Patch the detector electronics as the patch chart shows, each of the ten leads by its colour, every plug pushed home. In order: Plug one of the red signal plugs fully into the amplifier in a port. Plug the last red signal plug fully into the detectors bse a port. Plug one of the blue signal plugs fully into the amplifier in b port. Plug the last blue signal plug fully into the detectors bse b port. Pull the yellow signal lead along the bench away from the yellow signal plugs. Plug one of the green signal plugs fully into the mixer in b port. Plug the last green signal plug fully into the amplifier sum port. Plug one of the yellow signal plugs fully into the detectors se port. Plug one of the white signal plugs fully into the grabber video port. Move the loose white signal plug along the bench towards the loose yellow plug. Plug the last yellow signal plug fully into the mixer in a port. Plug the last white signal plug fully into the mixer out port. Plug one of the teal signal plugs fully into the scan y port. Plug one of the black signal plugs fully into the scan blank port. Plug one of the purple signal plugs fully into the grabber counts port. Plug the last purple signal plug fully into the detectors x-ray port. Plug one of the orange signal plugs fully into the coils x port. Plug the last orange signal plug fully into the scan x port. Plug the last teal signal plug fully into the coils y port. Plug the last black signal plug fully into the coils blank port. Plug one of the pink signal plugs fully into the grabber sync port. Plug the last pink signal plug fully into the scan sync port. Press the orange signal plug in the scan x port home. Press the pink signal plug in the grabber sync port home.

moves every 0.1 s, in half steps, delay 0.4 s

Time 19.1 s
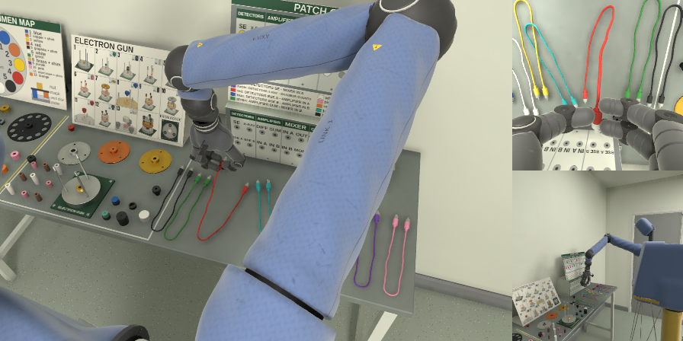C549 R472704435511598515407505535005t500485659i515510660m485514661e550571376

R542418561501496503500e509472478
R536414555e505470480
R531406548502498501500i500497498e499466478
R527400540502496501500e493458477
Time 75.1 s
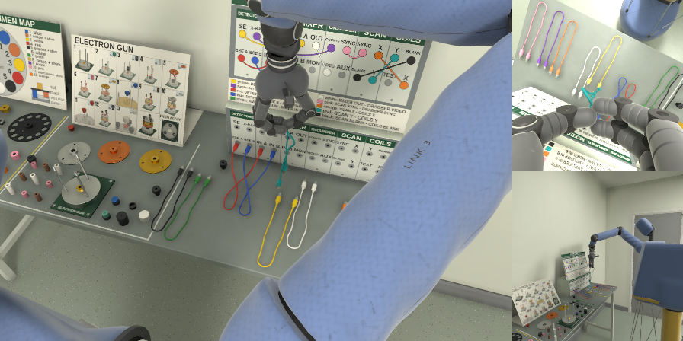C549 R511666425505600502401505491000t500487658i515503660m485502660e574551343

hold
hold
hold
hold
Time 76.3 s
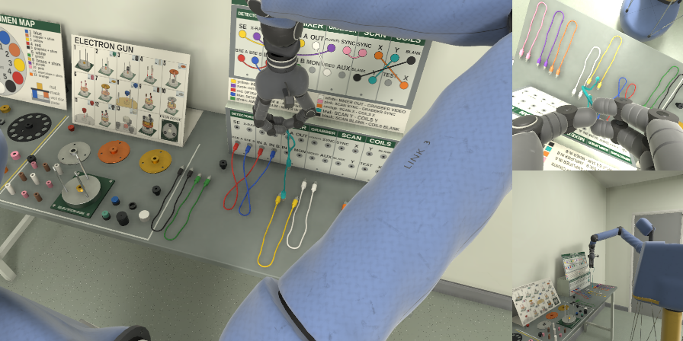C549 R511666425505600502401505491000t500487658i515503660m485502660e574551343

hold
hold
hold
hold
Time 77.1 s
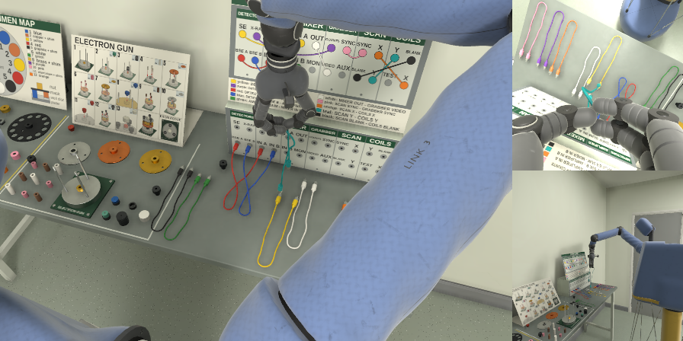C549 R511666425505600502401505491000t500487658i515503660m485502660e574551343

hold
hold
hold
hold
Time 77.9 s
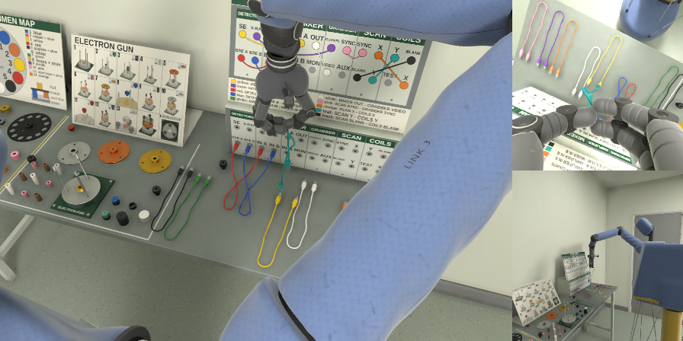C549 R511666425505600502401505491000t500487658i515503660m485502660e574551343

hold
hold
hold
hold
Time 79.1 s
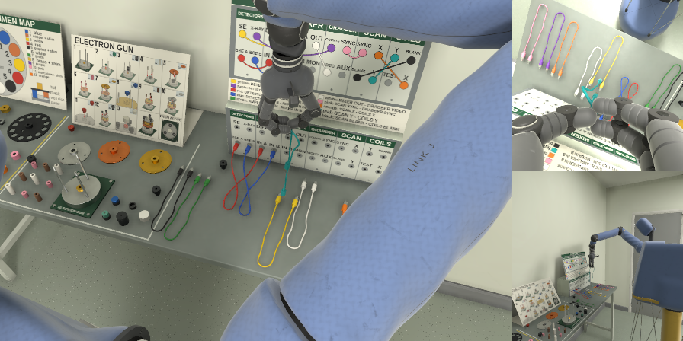C549 R514666426505600502400505494000t500487658i515503660m485502660e576552341

R563504501503518502500e532524471
R561514500503518502500e533526473
R555524499502516501500
R545532500502514501500
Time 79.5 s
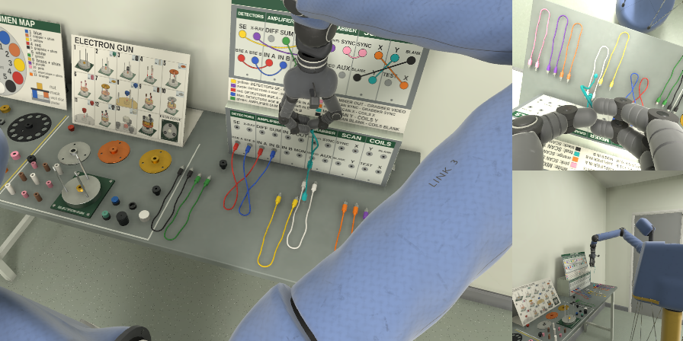C549 R527666426503600503400503506000t500487658i515503660m485502660e583554334

R532540498502510501500
R520544498503506499500
R508550498501504498500
R500560496e509532512
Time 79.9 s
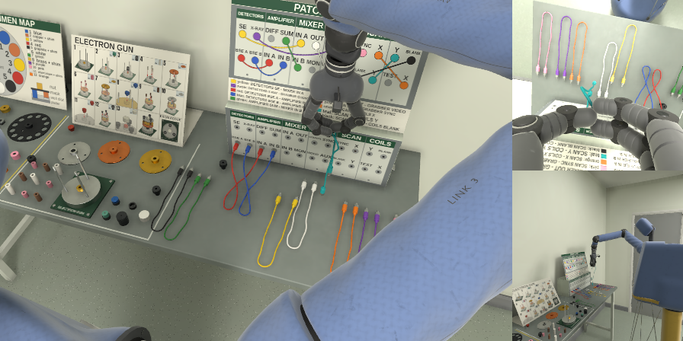C549 R541670426501600504402501520000t500487658i515503660m485502660e591560328

R493574484e514538508
R488584469e521546501
R483580447e527546486
R476570429e529538476
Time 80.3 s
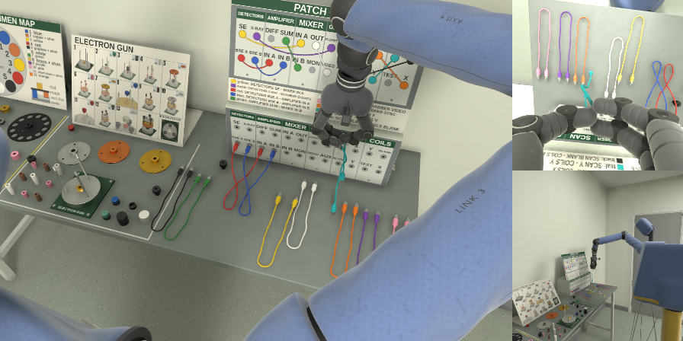C549 R546681426501600505403500524000t500487658i515503660m485502660e593567329

R472556419
R472554417
R474558418
R473564422e525540478
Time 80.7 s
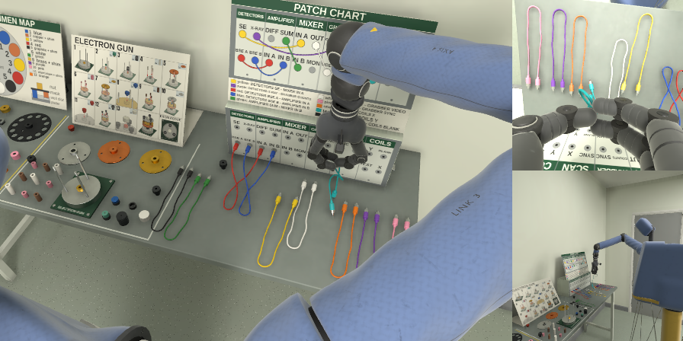C549 R544696420502600505403501524000t500487658i515503660m485502660e596573329

R474568428e522538483
R475572430e519544488
R480576438e520550491
R481584443e514552500
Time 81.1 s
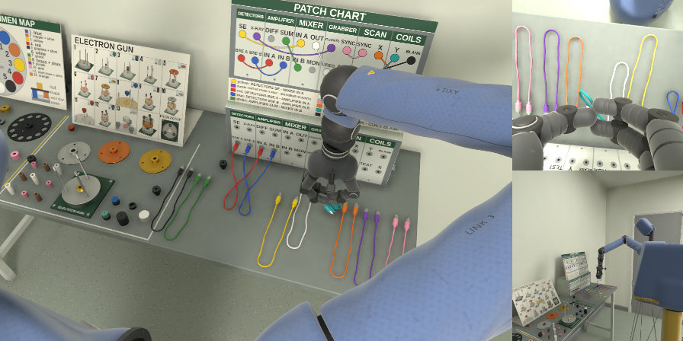C549 R539709404502600505403501524000t500487658i515503660m485502660e602580323

R485588453e511556505
R487588461
R489568472e514566497
R491544480e518564486
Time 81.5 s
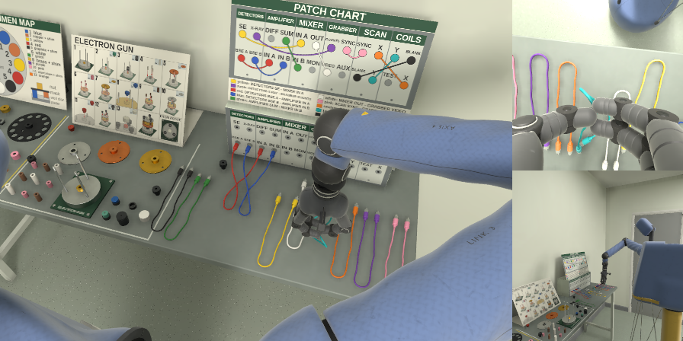C549 R534727388502600505403501524000t500487658i515503660m485502660e605591323

R496522488e515544483
hold
hold
hold
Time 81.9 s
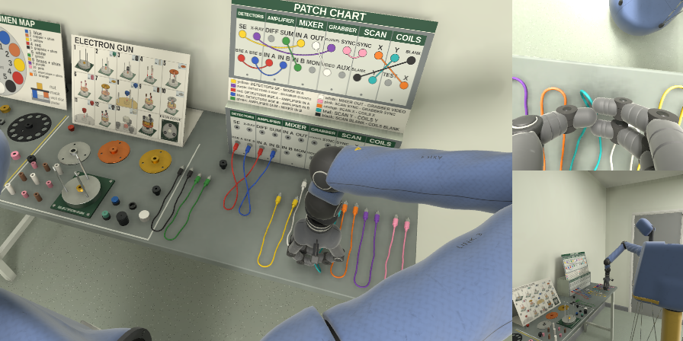C549 R532744381502600505403501524000t500487658i515503660m485502660e607604324

hold
Rt500503499i500498499m500499499
Rt500497500i500507500m500508500
Rt500491500i500516500m500517500
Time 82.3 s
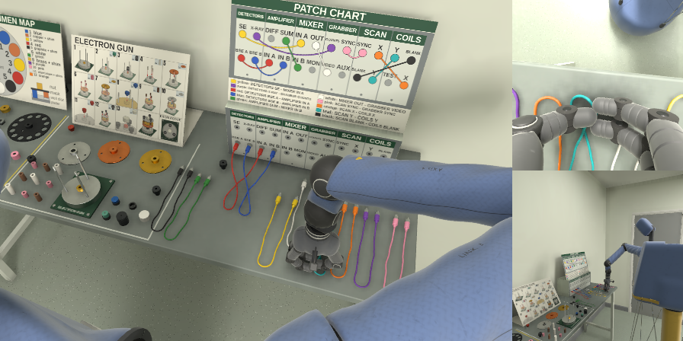C549 R532746380502600505403500524000t500487658i515503660m485502660e608605323

Rt500488501i500519501m500520501
hold
Ri500507500
Rt500499500
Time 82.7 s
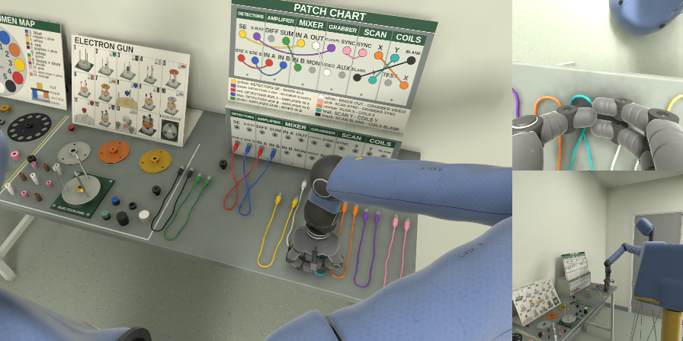C549 R532746380502600505403500524000t500487658i515506659m485505659e608605323

hold
hold
hold
hold
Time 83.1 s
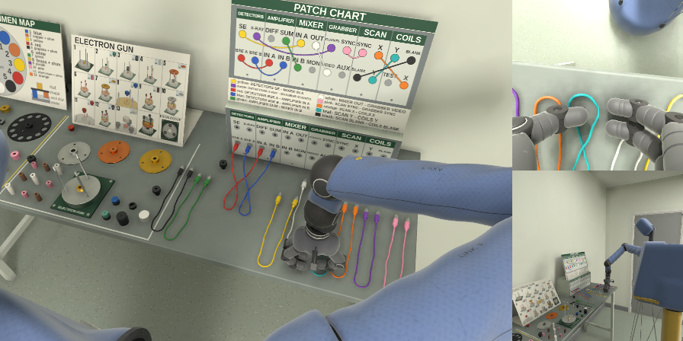C549 R532746380502600505403500524024t500476659i515522660m485522660e608605323

hold
hold
R497494501e507518488
hold
hold
R497496498
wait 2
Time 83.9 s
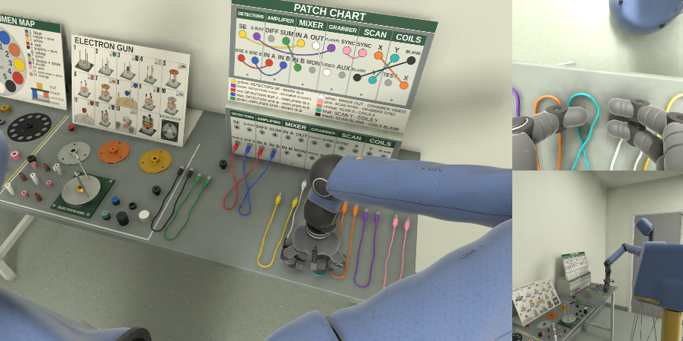C549 R532745380502600505403500524024t500476659i515522660m485523660e608606323

R498486499t500502500m500499500
R498472499t500504499i500498499m500498499
R498452499t500504500i500497500m500496500
R496438500t500501500i500499500m500499500
R489424507t500501499i500498499m500498499e501460487
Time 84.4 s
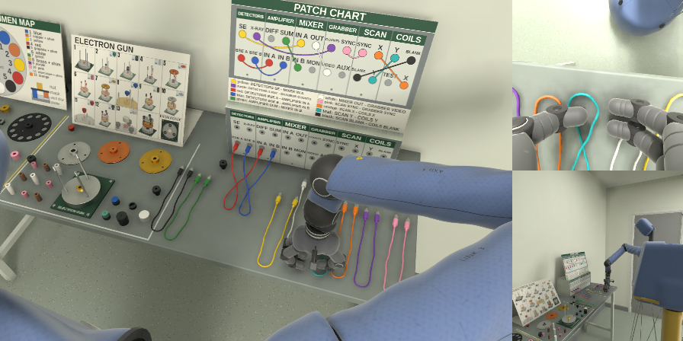C549 R532744380502600505403500524024t500476659i515522660m485523660e608607322

R481420516503500499500t500499500i500500501m500499500e491454499
R457434539t500501500i500499500m500498500
R436458561501502498500t500501501i500498501
R424480577501502498500t500501500i500499500
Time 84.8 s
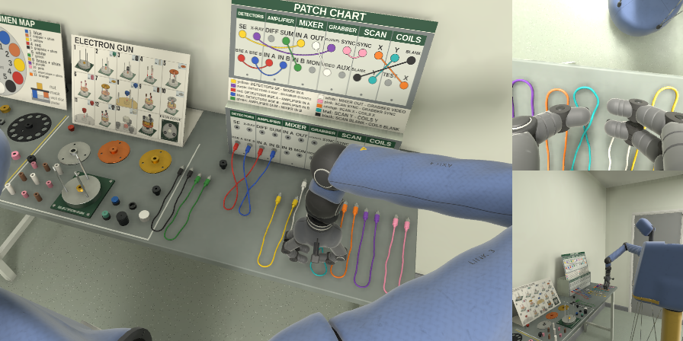C549 R532735380501600505403500524019t500480658i515520660m485520660e609603319

R420494580503502499500t500502499i500498499m500498499e441490598
R421500578t500500499i500499500m500499500e440494592
R421498578506500499500t500502499i500498499m500498499e438498589
R419498577506500499500t500503499i500497499m500497499e436504585
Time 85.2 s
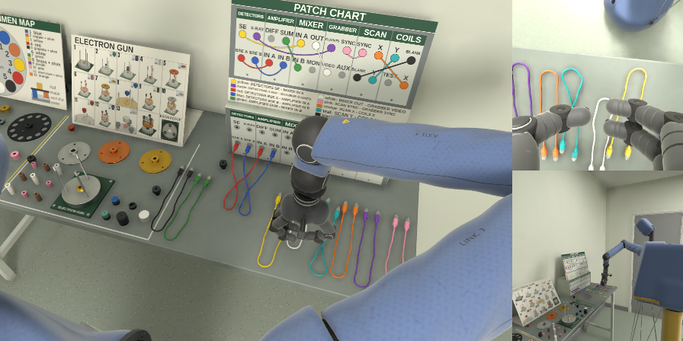C549 R522723390502600507403500525016t500480658i515519660m485518660e604594327

R419498577506502499500t500500501i500500501m500500501e434504579
R418500579506502499500m500501501e431510577
R421500578i500501501e430508572
R421500578506500499500e427504568
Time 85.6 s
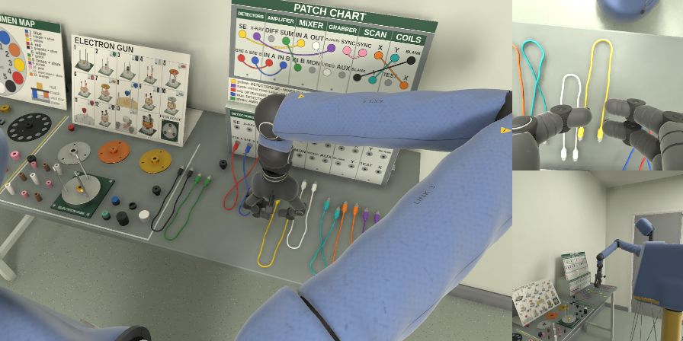C549 R506724407503600509403501526013t500482657i515518659m485517659e590592348

R419498577507502500500
R419498577
R418500579504500500500
R421500578506500499500e418510555
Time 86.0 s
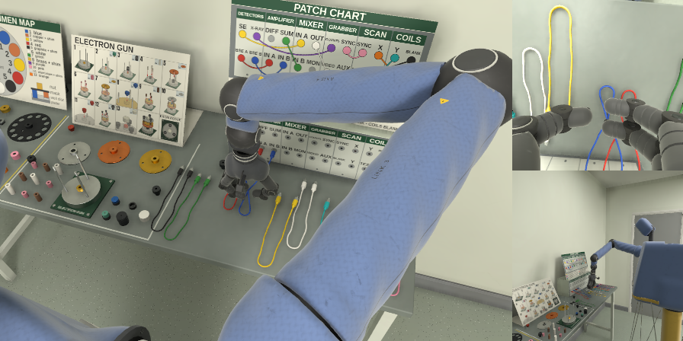C549 R487724426504599511404501527014t500481658i515517660m485517660e569592370

R423498575506502499500e419508551
R432498564506502499500e430510541
R448498550e446510530
R471498527
